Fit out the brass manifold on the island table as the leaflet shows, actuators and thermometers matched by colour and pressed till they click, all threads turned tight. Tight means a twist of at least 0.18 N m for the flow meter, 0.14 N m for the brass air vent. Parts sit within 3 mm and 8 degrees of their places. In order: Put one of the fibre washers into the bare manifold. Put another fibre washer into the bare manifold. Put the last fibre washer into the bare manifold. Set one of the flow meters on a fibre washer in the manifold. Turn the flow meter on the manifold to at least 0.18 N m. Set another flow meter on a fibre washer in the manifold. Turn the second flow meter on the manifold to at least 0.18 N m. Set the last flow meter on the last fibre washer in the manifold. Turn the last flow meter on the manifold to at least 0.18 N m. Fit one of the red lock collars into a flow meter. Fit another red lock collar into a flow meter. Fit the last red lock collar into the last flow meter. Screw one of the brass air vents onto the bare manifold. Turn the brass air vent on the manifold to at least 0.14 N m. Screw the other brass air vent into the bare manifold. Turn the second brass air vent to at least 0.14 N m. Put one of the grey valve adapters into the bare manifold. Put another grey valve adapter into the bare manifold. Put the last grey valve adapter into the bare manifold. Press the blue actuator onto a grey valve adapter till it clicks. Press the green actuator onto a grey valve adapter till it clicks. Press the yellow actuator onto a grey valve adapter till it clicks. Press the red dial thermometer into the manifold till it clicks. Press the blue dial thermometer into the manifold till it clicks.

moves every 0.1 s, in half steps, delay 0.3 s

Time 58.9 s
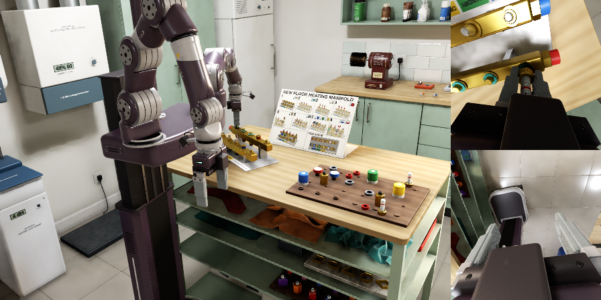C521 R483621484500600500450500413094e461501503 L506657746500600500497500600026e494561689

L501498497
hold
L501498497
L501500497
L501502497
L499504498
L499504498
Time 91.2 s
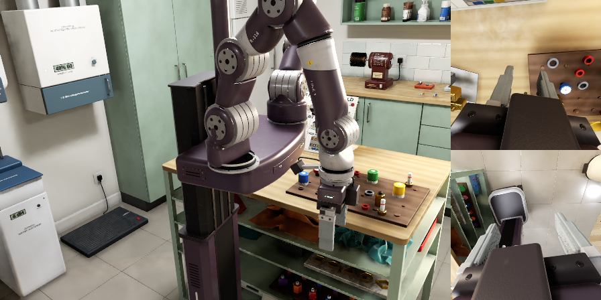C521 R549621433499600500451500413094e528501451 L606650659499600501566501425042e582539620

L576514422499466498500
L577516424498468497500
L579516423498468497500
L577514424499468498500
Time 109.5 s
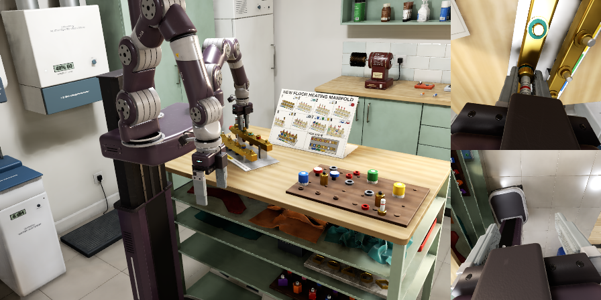C521 R482621486500600500451500413094e461501505 L514659730500600500406500467026e500551685

hold
hold
L499498498
hold
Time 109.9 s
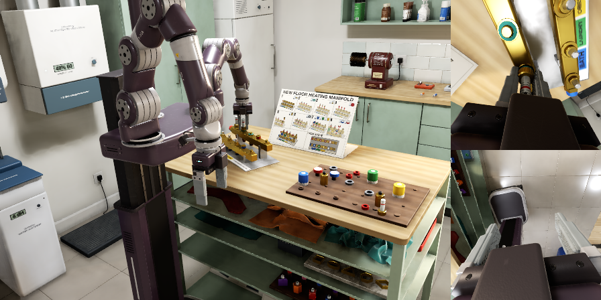C521 R482621486500600500451500413094e461501505 L514659730500600500400500505026e500551685

hold
hold
L499498498500500500510
L499498498500500500508
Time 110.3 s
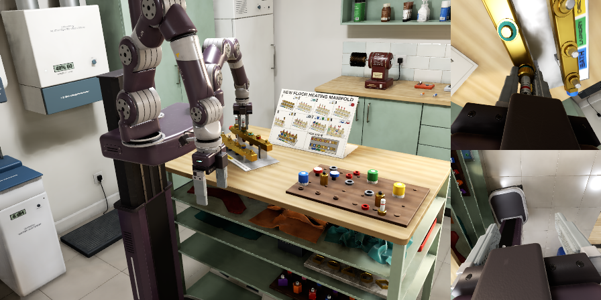C521 R482621486499600500451500413094e461501505 L514659730500600500400500505026e499551685

hold
hold
L499498498500482500500
L501500497500440500500
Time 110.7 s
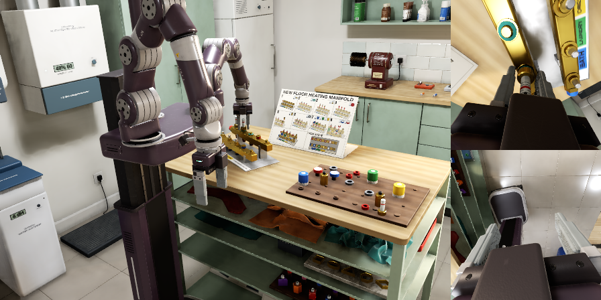C521 R482621486499600500451500413094e461501505 L514659730500600500400500505034e499551685

L501502497502406499500
L499500498502394499500
L499498498499392498500
L499498498499390498500
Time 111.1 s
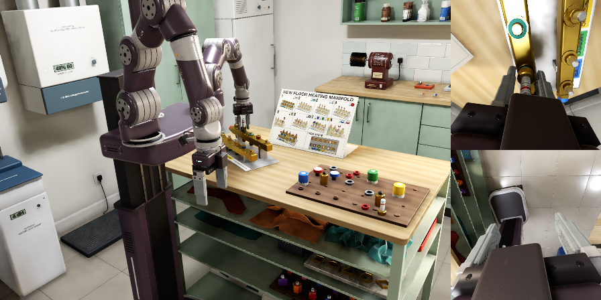C521 R482621486499600500451500413094e461501505 L514660730500600500406500466034e500551685

L499498498500390500500
L499498498500390500500
L499498498500390500500
L498498497500392500500
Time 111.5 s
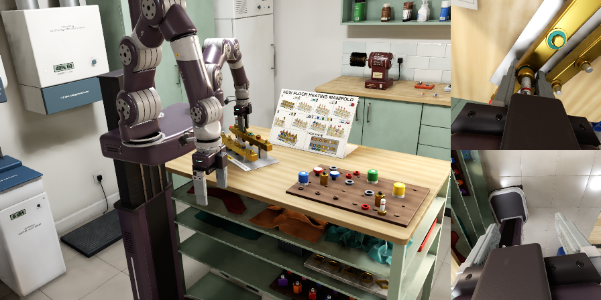C521 R482621486499600500451500413094e461501505 L514660730500600500470500404034e500551685

L499498498502392499500
L499498498501390497500
L499498498499390498500
L498498497499392498500
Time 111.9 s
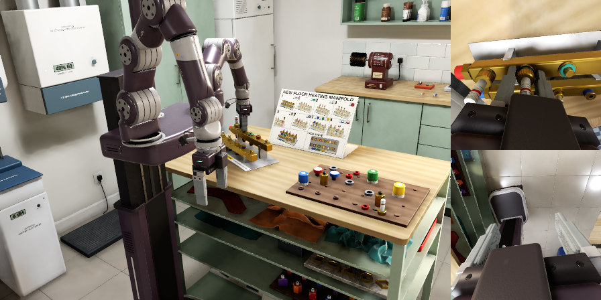C521 R482621486499600500451500413094e461501505 L514660730500600500540501409034e500551685

L501498497500392500500
L499498498500390500500
L499498498499390498500
L499498498501390497500
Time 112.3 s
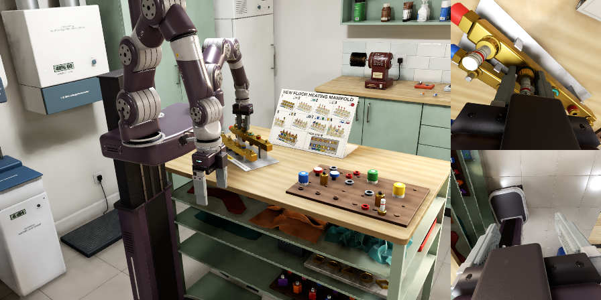C521 R482621486499600500451500413094e461501505 L514660730500600500595500467034e500551685

L499498498502390499500
L499498498500392500500
L499498498500392500500
L499498498502392499500
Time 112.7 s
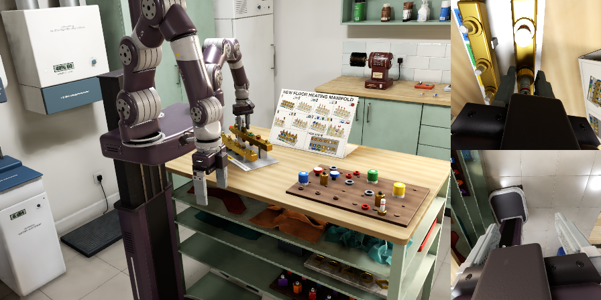C521 R482621486499600500451500413094e461501505 L514660730500600500582500557034e500551685

L499496498502392499500
L499496498501390497500
L499498498501390497500
L498500497500390500500
